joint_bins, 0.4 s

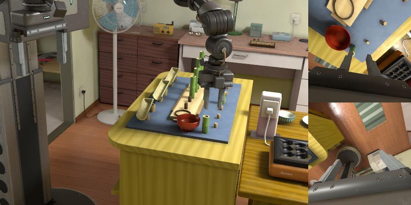R joints -37 138 39 118 -63 27 155, 454 -358 367, 0 0 -100, 0 -100 0, 110. L joints 87 19 -112 62 -69 8 88, 626 238 111, 0 0 -100, 74 67 0, 38. Torso joints 780. Base. Camera 1111 -947 629, -48 79 -38, 85 53 3

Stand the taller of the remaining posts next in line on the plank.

128 128 128 128 128 128 128 255 121 127 143 127 119 117 180 89 128 128 128 128
